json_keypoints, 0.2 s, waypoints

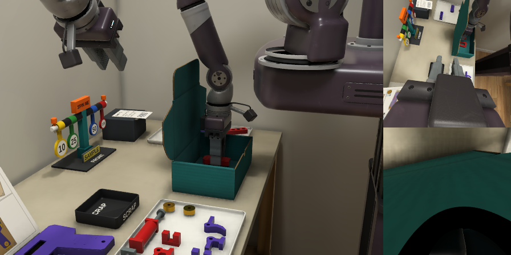R 275 -142 851, 0 0 -100, 0 -100 0, 31. L 403 173 1153, 0 -73 -68, -100 0 0, 27. Base. Camera 25 865 1276, 29 -90 -31, -95 -31 0
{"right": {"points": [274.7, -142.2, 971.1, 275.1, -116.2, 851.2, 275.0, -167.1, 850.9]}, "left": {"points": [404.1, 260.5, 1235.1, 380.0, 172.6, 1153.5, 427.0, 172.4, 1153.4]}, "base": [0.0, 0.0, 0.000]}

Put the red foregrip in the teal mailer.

{"right": {"points": [273.4, -142.0, 958.9, 274.1, -131.4, 839.0, 274.0, -151.4, 838.9]}, "left": {"points": [402.4, 261.4, 1235.2, 379.0, 173.3, 1153.7, 426.0, 173.4, 1153.6]}, "base": [0.5, 0.0, 0.000]}
